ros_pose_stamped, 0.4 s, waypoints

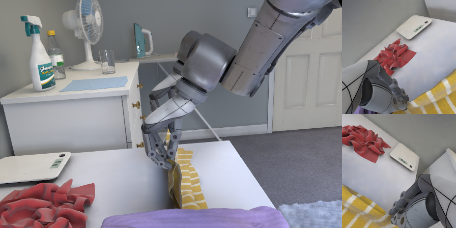R 656 -142 305, -7 1 -100, 100 -5 -7, 0, tips 18 45 133, 26 56 136, 9 57 136, -11 52 132. L 667 110 304, -7 1 -100, -100 5 7, 0, tips 18 -46 135, 26 -55 136, 2 -52 135, -12 -51 131. Base. Camera 677 683 581, -4 -96 -29, -100 6 -6
right_pose: {position: {x: 0.6555, y: -0.1421, z: 0.3051}, orientation: {x: -0.724, y: -0.689, z: 0.023, w: 0.029}}
right_gripper: {position: 0.0000}
right_thumb: {thumb_x: 0.0178, thumb_y: 0.0453, thumb_z: 0.1330}
right_index: {index_x: 0.0263, index_y: 0.0564, index_z: 0.1362}
right_middle: {middle_x: 0.0093, middle_y: 0.0567, middle_z: 0.1364}
right_ring: {ring_x: -0.0110, ring_y: 0.0517, ring_z: 0.1318}
left_pose: {position: {x: 0.6670, y: 0.1096, z: 0.3044}, orientation: {x: 0.690, y: -0.723, z: -0.028, w: 0.025}}
left_gripper: {position: 0.0000}
left_thumb: {thumb_x: 0.0177, thumb_y: -0.0461, thumb_z: 0.1353}
left_index: {index_x: 0.0265, index_y: -0.0552, index_z: 0.1361}
left_middle: {middle_x: 0.0024, middle_y: -0.0520, middle_z: 0.1345}
left_ring: {ring_x: -0.0116, ring_y: -0.0505, ring_z: 0.1312}
base: {forward: 0.0000, left: 0.0000, turn_left: 0.000}

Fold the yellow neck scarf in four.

right_pose: {position: {x: 0.6779, y: -0.1432, z: 0.2822}, orientation: {x: -0.724, y: -0.687, z: 0.035, w: 0.043}}
right_thumb: {thumb_x: 0.0228, thumb_y: 0.0826, thumb_z: 0.1119}
right_index: {index_x: 0.0187, index_y: 0.0308, index_z: 0.1232}
right_middle: {middle_x: 0.0055, middle_y: 0.0423, middle_z: 0.1289}
right_ring: {ring_x: -0.0110, ring_y: 0.0522, ring_z: 0.1318}
left_pose: {position: {x: 0.6892, y: 0.1091, z: 0.2807}, orientation: {x: 0.689, y: -0.723, z: -0.042, w: 0.038}}
left_thumb: {thumb_x: 0.0239, thumb_y: -0.0900, thumb_z: 0.1100}
left_index: {index_x: 0.0179, index_y: -0.0291, index_z: 0.1230}
left_middle: {middle_x: 0.0049, middle_y: -0.0416, middle_z: 0.1287}
left_ring: {ring_x: -0.0115, ring_y: -0.0525, ring_z: 0.1316}
